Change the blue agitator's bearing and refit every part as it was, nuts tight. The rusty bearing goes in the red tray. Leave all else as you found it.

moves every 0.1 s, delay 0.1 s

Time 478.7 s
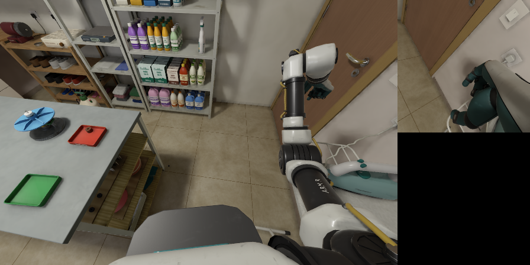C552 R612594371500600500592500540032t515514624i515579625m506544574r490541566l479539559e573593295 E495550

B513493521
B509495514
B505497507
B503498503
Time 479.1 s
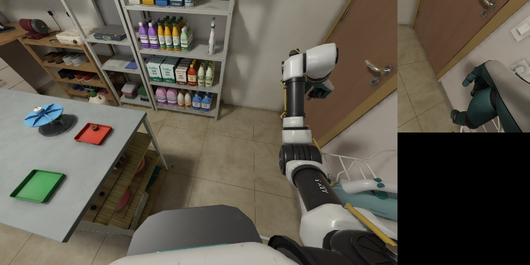C552 R612594371500600500592499540032t515514624i515579625m506544574r490541566l479539559e573593297 E495550

B506496505
B512491509
B518486514
B524482518
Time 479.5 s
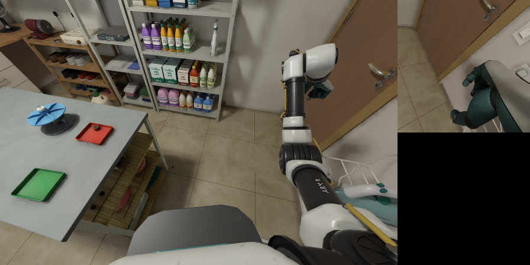C552 R613593372501600501592499540032t515514624i515579625m506544574r490541566l479539559e574593298 E495550

B530478522
B535475526
B539472529
B542470532
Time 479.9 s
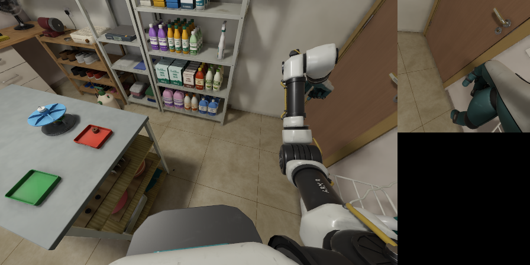C552 R612594372500600501592500540032t515514624i515579625m506544574r490541566l479539559e573593296 E495550

B545468534
B546467535
R498498499 B549466537
B549466537
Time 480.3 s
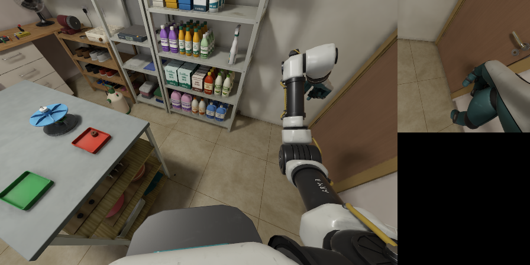C552 R612594372500600501592499540032t515514624i515579625m506544574r490541566l479539559e572593295 E495550

B548466536
B546467535
B544469534
B542470532
